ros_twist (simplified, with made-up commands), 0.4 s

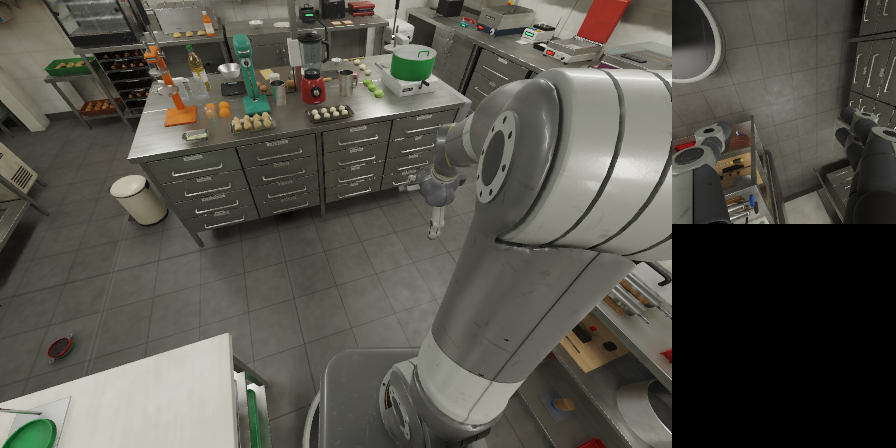R 544 -121 1127, 27 -8 -96, 96 10 26, 144, tips 0 -85 176, 30 83 178, 0 83 178, -30 124 157. Base. Camera 17 155 1689, 64 -1 -77, -1 -100 0

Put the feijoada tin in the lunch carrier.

twist: {linear: {x: -0.001, y: 0.002, z: 0.000}, angular: {x: 0.00, y: 0.00, z: 0.00}}
gripper: {position: 0.145}
thumb: {thumb_x: 0.000, thumb_y: 0.000, thumb_z: 0.000}
index: {index_x: 0.000, index_y: 0.000, index_z: 0.000}
middle: {middle_x: 0.000, middle_y: 0.000, middle_z: 0.000}
ring: {ring_x: 0.000, ring_y: 0.000, ring_z: 0.000}
cmd_vel: {linear: {x: 0.222, y: 0.013}, angular: {z: 0.307}}
